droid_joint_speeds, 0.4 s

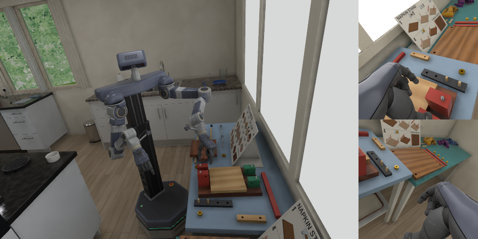R joints 84 17 -78 127 14 -86 30, 434 -241 157, 16 22 -96, 93 -35 7, 43, tips 15 7 125, 16 86 126, 6 43 74, -10 40 66, -21 39 60. L joints 19 86 -97 72 59 -48 76, 641 -9 183, 4 -34 -94, -100 -4 -3, 41, tips 15 -9 125, 15 -87 126, 6 -43 74, -10 -40 66, -22 -39 60. Torso joints 660. Base. Camera 1286 -651 887, -71 55 -43, 66 74 -13

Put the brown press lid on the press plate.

[0.02, -0.02, -0.01, 0.00, -0.01, 0.01, -0.01, 0.55, 0.000, 0.000, 0.000, 0.000, 0.000, 0.000, 0.000, 0.000, 0.000, 0.000, 0.000, 0.000, 0.000, 0.000, 0.000, 0.04, -0.01, 0.02, -0.01, 0.12, 0.06, -0.21, 0.55, 0.000, 0.000, 0.000, 0.000, 0.000, 0.000, 0.000, 0.000, 0.000, 0.000, 0.000, 0.000, 0.000, 0.000, 0.000, 0.001, 0.000, 0.000, 0.000]
